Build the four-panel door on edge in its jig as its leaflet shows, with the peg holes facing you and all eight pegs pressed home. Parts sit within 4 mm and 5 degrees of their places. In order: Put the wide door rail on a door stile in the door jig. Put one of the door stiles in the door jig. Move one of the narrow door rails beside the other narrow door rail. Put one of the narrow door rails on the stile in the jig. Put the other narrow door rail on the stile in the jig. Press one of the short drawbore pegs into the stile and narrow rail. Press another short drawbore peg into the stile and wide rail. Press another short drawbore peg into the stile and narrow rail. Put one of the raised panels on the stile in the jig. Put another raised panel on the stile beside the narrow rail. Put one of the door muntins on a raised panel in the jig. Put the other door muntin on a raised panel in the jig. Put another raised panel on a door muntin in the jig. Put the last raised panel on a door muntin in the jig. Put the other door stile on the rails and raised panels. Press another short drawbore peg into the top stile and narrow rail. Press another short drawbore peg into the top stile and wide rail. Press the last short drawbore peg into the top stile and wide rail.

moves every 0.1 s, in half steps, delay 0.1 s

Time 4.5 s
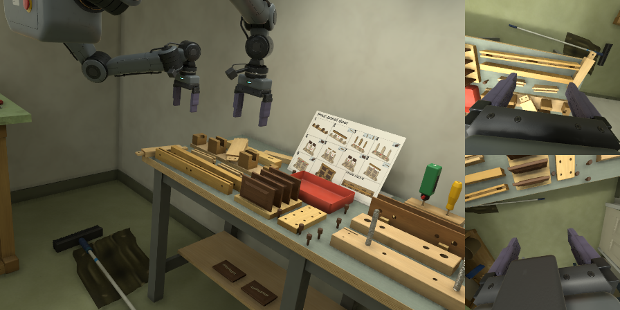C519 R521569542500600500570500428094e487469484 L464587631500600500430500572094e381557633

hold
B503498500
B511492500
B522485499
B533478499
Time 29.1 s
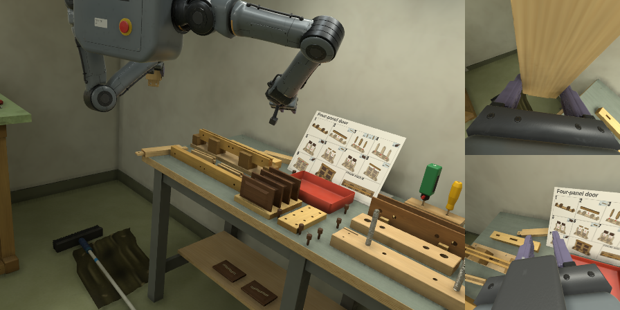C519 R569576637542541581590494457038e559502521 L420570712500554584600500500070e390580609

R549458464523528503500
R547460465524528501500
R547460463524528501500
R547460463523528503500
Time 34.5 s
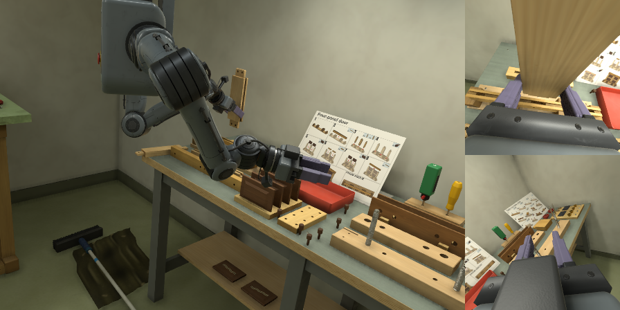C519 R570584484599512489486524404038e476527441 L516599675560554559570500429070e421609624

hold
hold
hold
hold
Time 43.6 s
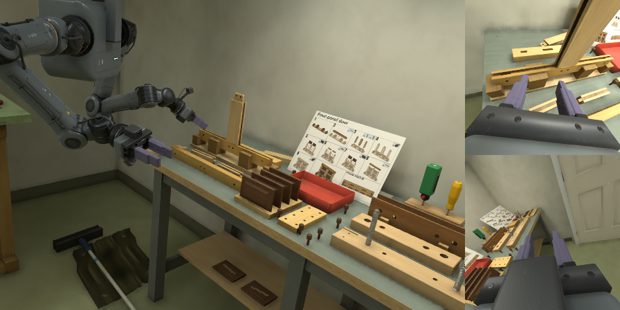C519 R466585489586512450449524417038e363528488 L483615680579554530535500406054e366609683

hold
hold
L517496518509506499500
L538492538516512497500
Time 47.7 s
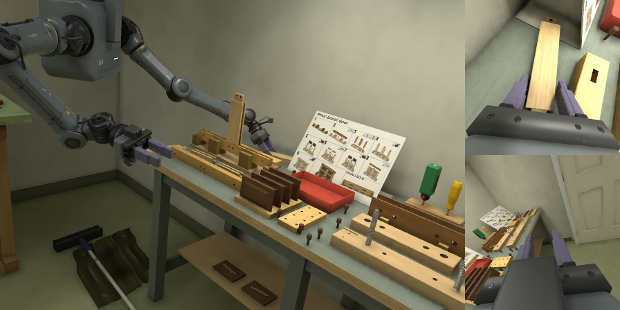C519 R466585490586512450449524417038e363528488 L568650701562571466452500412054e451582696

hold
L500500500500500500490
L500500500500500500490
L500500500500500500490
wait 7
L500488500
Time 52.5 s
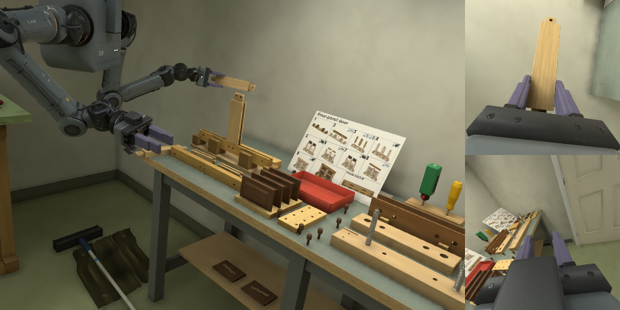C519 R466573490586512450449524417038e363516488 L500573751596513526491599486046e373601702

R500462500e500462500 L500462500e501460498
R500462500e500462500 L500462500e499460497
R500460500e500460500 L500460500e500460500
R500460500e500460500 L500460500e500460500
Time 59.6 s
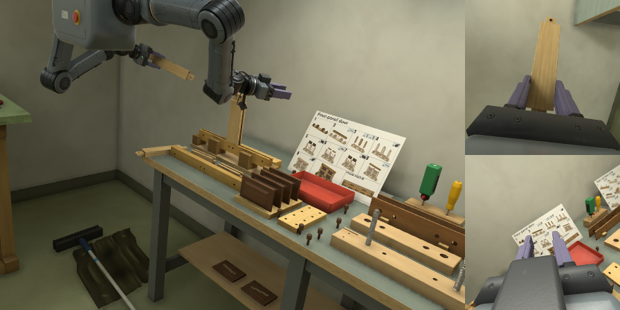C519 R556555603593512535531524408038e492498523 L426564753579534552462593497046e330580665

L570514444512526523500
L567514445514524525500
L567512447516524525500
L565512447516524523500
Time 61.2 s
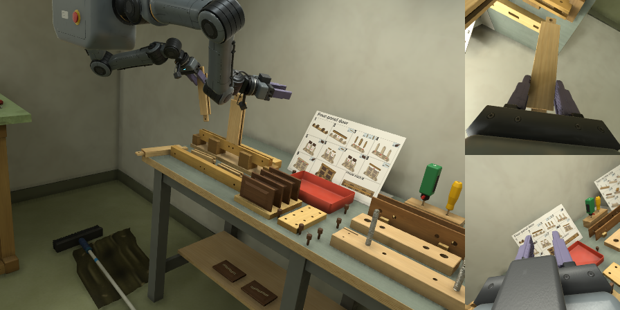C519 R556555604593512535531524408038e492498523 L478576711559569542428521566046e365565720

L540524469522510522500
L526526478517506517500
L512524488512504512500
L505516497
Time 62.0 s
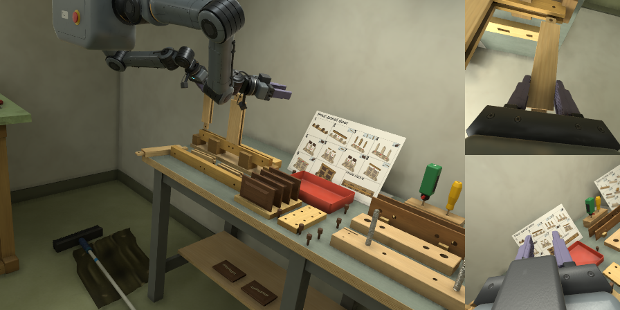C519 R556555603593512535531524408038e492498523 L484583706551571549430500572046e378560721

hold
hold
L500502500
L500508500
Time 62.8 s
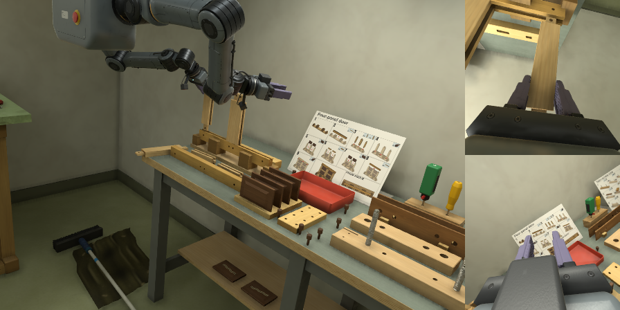C519 R556555603593512535531524408038e492498523 L485585705551571549431500572046e378560720

L500512502
L500516500
L498500500
hold
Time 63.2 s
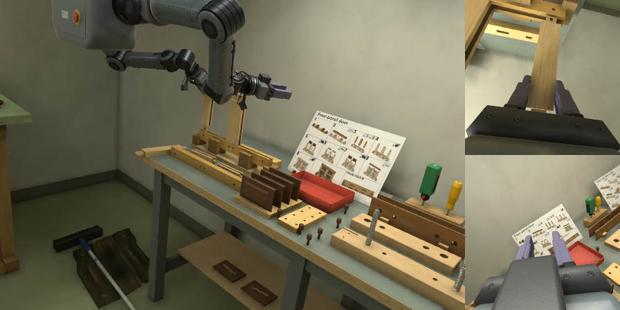C519 R557555604593512535531524408038e492498523 L485585706551571549431500572046e378559721

hold
hold
hold
hold
hold
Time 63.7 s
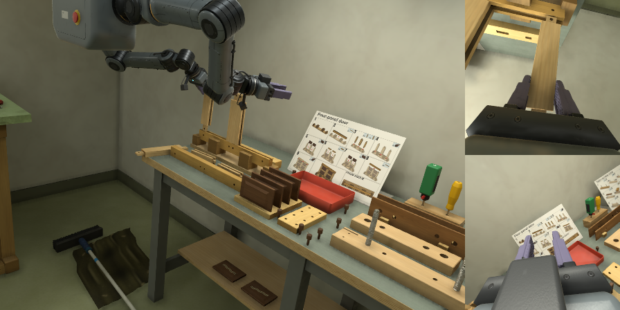C519 R556555603593512535531524408038e492498523 L485585706551571549430500572046e378560721

L502500500
L504500503500500498500
L504504503
L502508502
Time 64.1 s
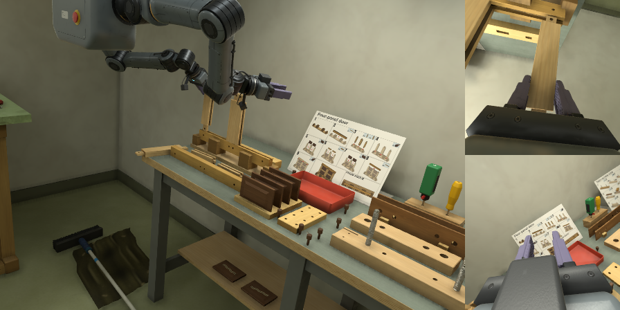C519 R556555603593512535531524408038e492498522 L485585706551571549430500572046e378560721

L500514500
L498518500
L498500500
hold
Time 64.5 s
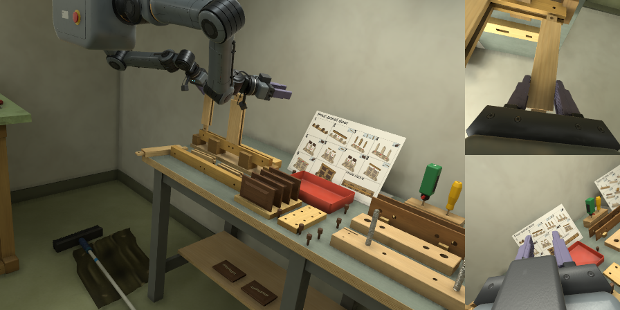C519 R557555604593512535531524408038e492498523 L485585706552570550430500572046e378559722

hold
hold
hold
hold
hold
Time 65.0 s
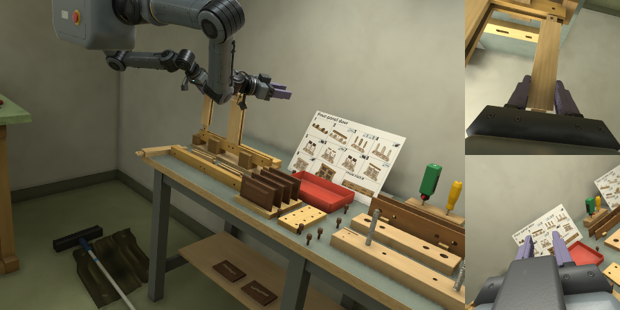C519 R556555603593512535531524408038e492498523 L485585706551570549430500572046e378559721

L498498498
L497496495
L496500497
L498508498
L498510500
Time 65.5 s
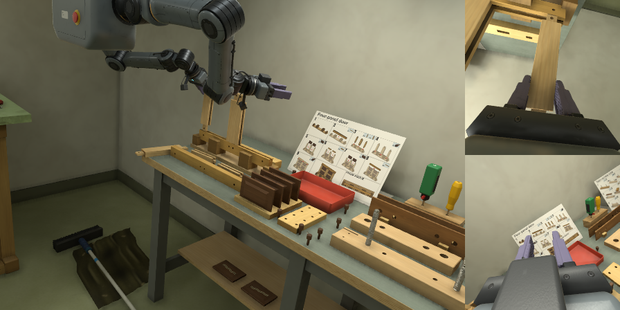C519 R556555603593512535531524408038e492498523 L484585705551571549430500572046e378559721

L498514500
L500520502
L498500500
hold
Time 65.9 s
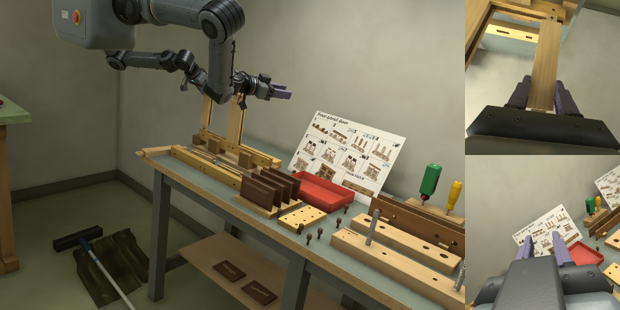C519 R557555604593512535531524408038e492498523 L485586705552570550430500572046e378559722

hold
hold
hold
hold
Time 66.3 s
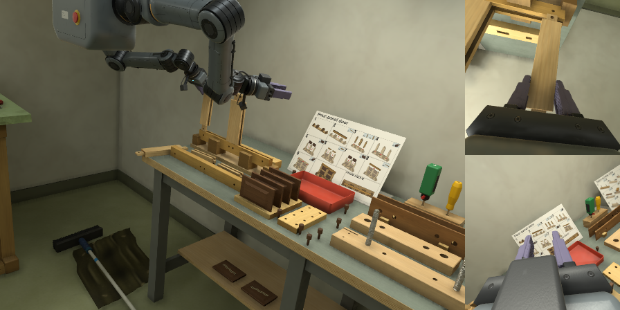C519 R556555603593512535531524408038e492498523 L484586705551571549430500572046e378559721

hold
L503498505
L505496507
L505500505
L504506503
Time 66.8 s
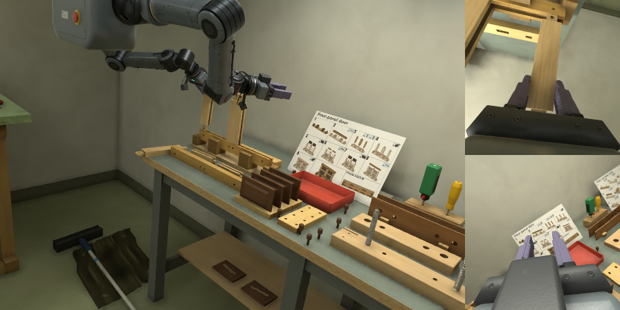C519 R556555603593512535531524408038e492498523 L485585706551571549430500572046e378560721

L502510502
L500514500
L498518500
L498500500
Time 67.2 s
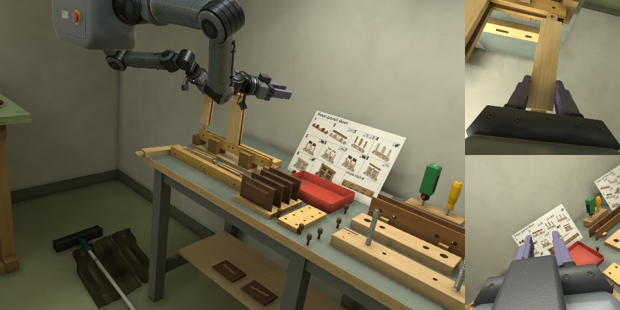C519 R557555604593512535531524408038e492498523 L485586706551570550430500572046e378559722

L498500500
hold
hold
hold
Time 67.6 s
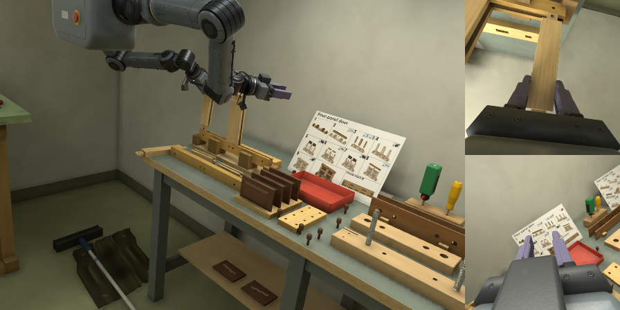C519 R556555603593512535531524408038e492498523 L485586706551570549430500572046e378560721

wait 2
L498498498
L495496493500500502500
L493500493
L495504493
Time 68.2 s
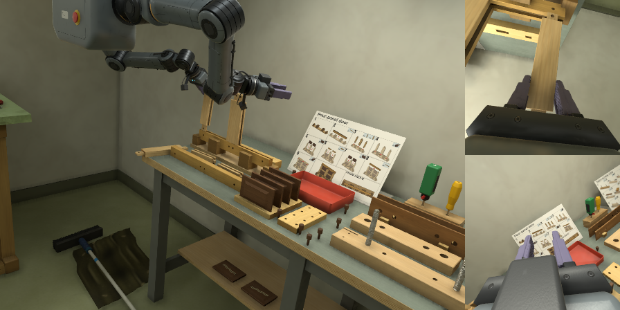C519 R556555603593512535531524408038e492498522 L484585705551571549431500572046e378560721

L498508498
L500510500
L502510502
L502510502
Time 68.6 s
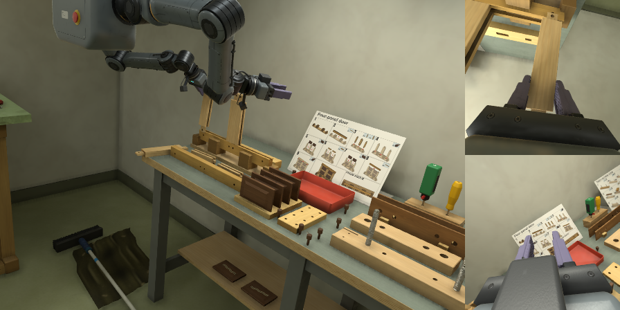C519 R556555603593512535531524408038e492498523 L484587705550571549430500572046e378560721

L500510500
L500510500
L502510502
L502510502
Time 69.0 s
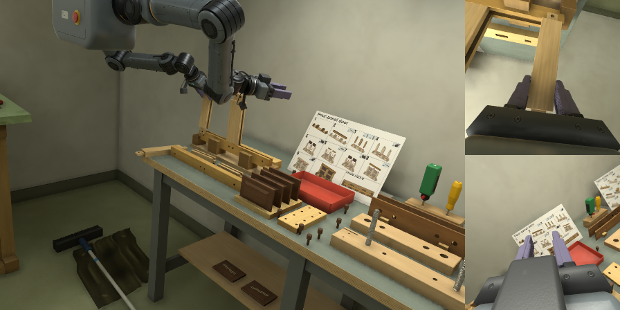C519 R556555603593512535531524408038e492498523 L484590705550571549430500572046e377560721

L502510502
L502510502
L502510502
L502510502
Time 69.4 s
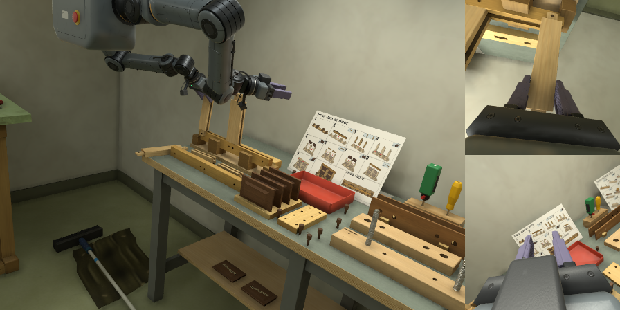C519 R556555603593512535531524408038e492498523 L484592705550571549430500572046e377560721

L502510502
hold
hold
hold
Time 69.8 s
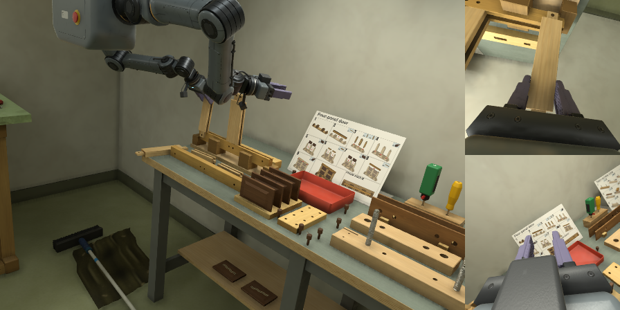C519 R556555604593512535531524408038e492498523 L485593705550571549430500572046e377560721

R500504502
R497516506499500504500
R492530511497502507500
R488546518496504511500
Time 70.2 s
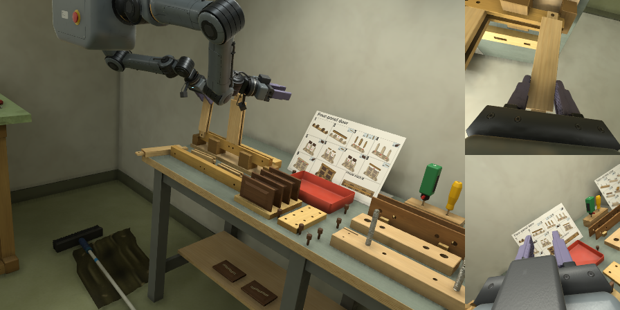C519 R556557604593514535531524408038e492501523 L485593705550571549430500572046e377560721

R483562525495504515500
R476574530492502519500
R469584535492502523500
R459594543489504524500
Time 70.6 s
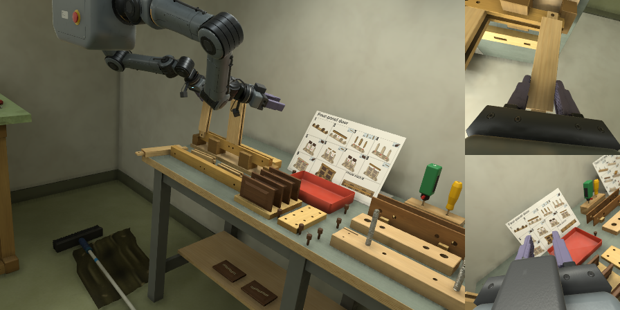C519 R551572610591528531525523406038e493514525 L485593705550571549430500572046e377560721

R448598549489502528500e489588524
R437600553488500530500
R429600556486500532500
R421594563484500532500e474592540
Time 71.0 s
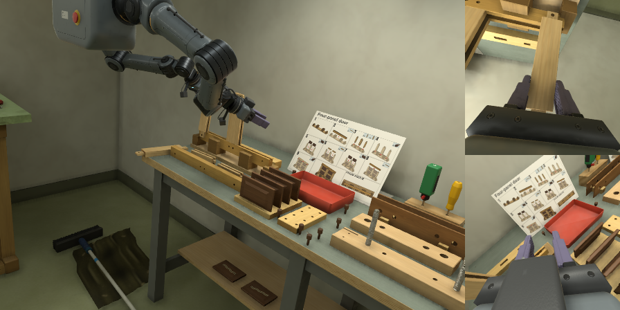C519 R539594621583549527519519404038e490533532 L485593705550571549430500572046e377560721

R413588565484496532500e464594542
R405582564484494532500e461586544
R403570561484494532500e458580549
R401558561484494530500e454576550
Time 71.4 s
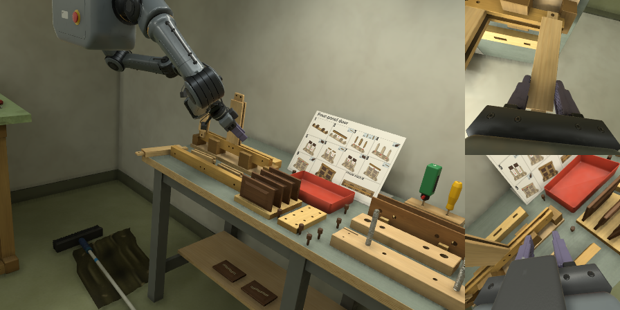C519 R520613636568570521518512402038e482553542 L485593705550571549430500572046e377560721

R402550557485492528500
R406538556487490526500
R414528549487490524500
R423522543488492520500
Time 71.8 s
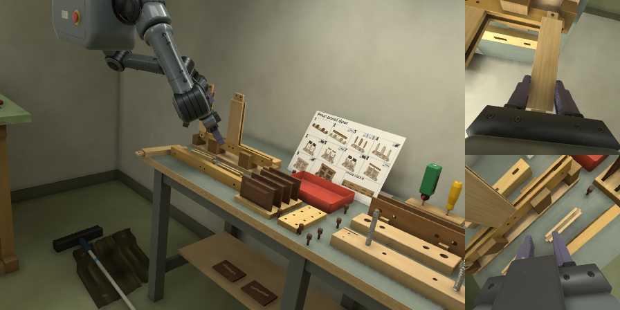C519 R499623649551585516523505403038e471567553 L485593705550571549430500572046e377560721

R434516537491492517500
R445508530493492515500
R455506522496494511500
R471504515497496507500
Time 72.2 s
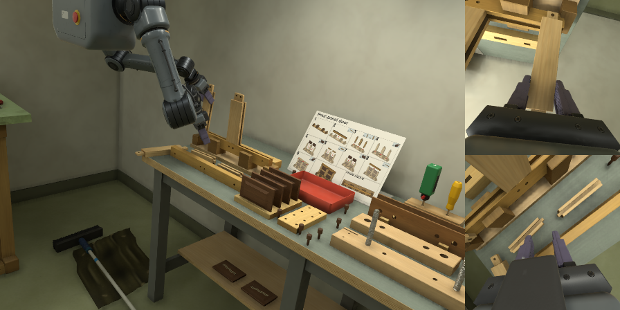C519 R485626657539591513528502404038e464573561 L485593705550571549430500572046e377560721

R486500508
R495500503
R500500500
hold
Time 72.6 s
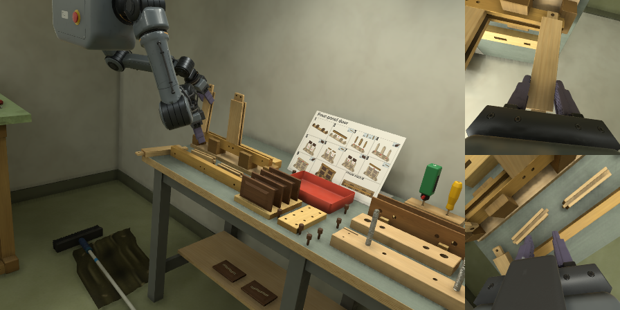C519 R482627658537592512529501404038e463573562 L485593705550571549430500572046e377560721

hold
L502502502500500500515
L498500498500500500512
L483490483
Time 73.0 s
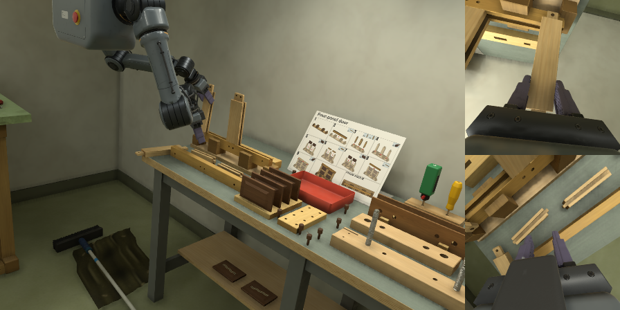C519 R482627658537592513529501404038e463573562 L485593706550572549430500572046e377560721

L465482469500498500500
L449486478491494496500
L439498499481490492500
L427516529476486489500
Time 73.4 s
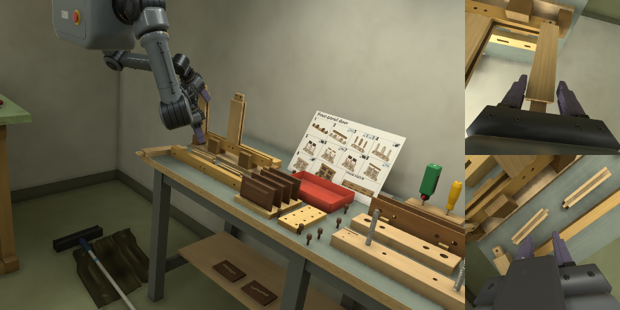C519 R482627658537592513529501404038e463573562 L476591701550573546428505569058e369562723

L421528550474482485500
L421534563472480485500
L424536567474478485500
L426538568476476487500
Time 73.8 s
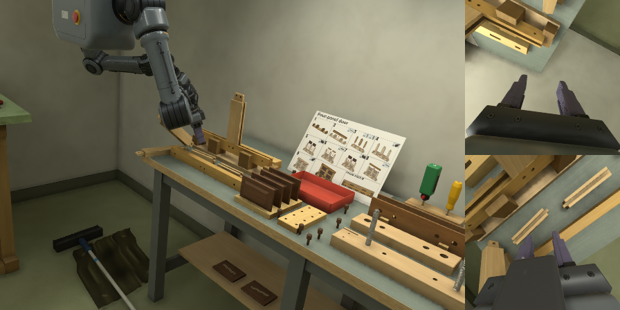C519 R482627658536592513529502404038e463573562 L459597713552577538421526556058e341571714

L428534572480474488500e411532402
L423536573482472488500e427520409
L423536575484470489500e447514413
L423536575485470491500e464508422
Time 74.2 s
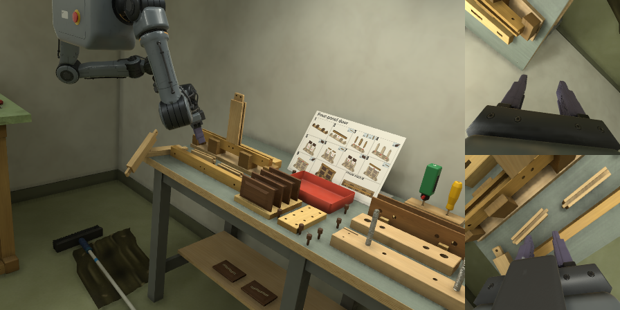C519 R482627658536592513529502404038e463574562 L442605729552578536415541534058e325577691

L423536573489468494500e473502440
L423536575491468494500e477500459
L423534575493468497500e480498474
L421534575496468499500
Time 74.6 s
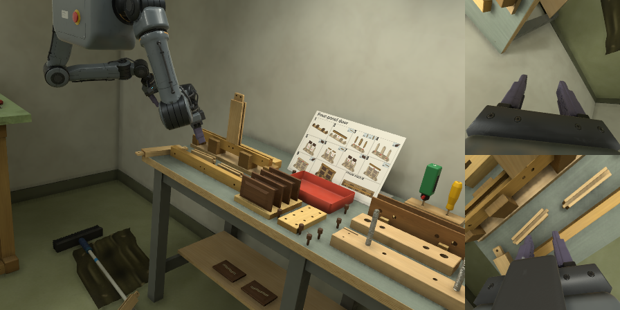C519 R482627658537592513529501404038e463573562 L425613745546579541412547509058e320577681

L421534575498468500500
L419536574500468502500
L423534573503468505500
L433528565503472505500e482490521
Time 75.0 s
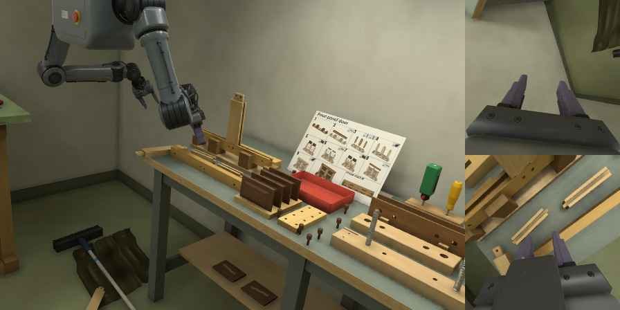C519 R482627658537592513529502404038e463573562 L408621762535579550413547486058e317576680

L446522549503480505500e486492520
L471512527504488503500
L490504508
hold
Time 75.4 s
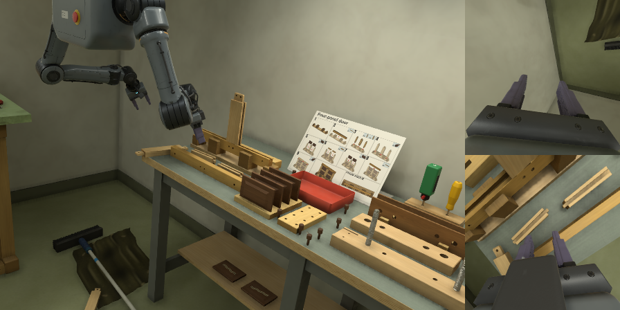C519 R482627658537592513529502404038e463573562 L399625771526579556414545476058e315575683

hold
B500500501
B499496508
B498489520
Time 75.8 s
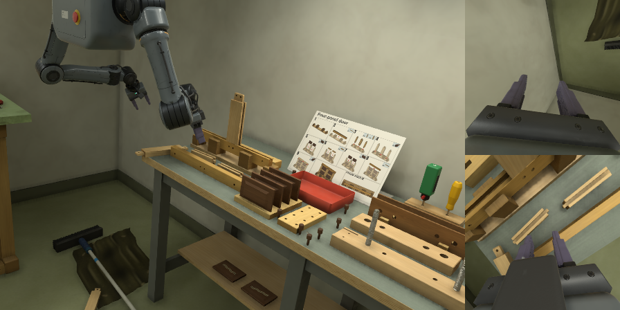C519 R482627659536592513530502405038e464573562 L397624771525579556414545475058e314575682

B496481534
B495475547
B494469558
B493465566
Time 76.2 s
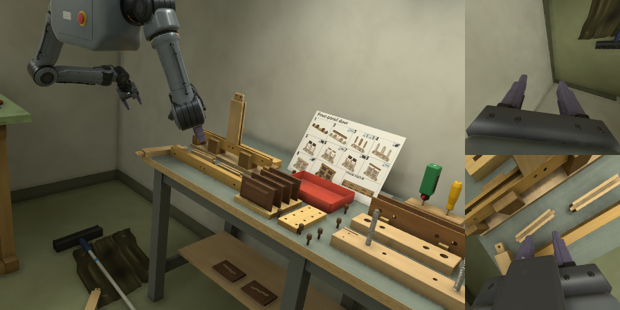C519 R482627663534592518543501410038e477573565 L382624763518579559418545464058e313575663

B493463570
B494462571
B494463569
B494466565
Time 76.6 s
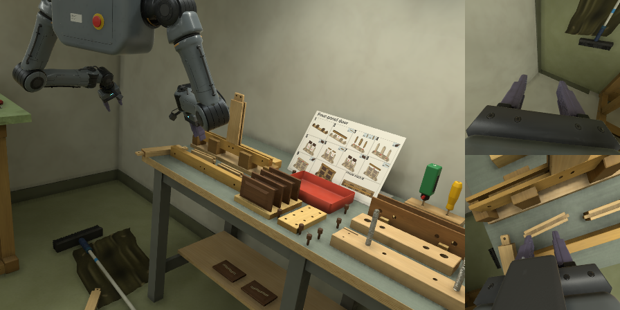C519 R480627670530592525561501421038e497573573 L362625746505579561428545447058e315575633

B494470557
B495475547
B496482534
B498490520
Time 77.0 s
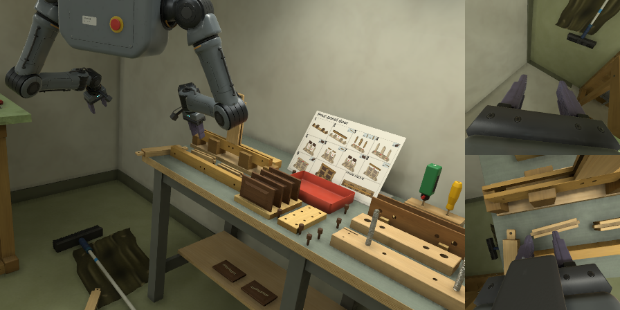C519 R479627674526592529572501431038e509573581 L350625731496579561437545437058e320575613

hold
hold
hold
hold
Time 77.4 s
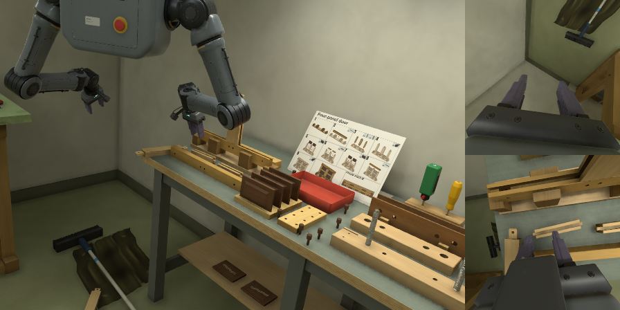C519 R478627675525592529573501432038e510573582 L349624731495579561438545436058e320575612

hold
hold
R469504502493506508528
R435510505485512514500
R411512508482514518500
